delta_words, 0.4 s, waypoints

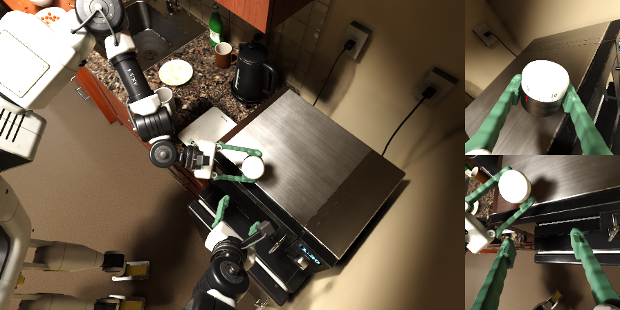R 23 687 182, 15 72 67, 76 35 -55, 88. L 66 713 331, 97 25 -3, -18 60 -78, 59. Camera 1912, 1 89 46, 100 -1 0

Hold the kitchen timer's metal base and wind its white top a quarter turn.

R left 11 up 40 away 34 ccw 1 tipleft 1 L left 41 up 3 near 52 tipaway 6 cw 5 close 10
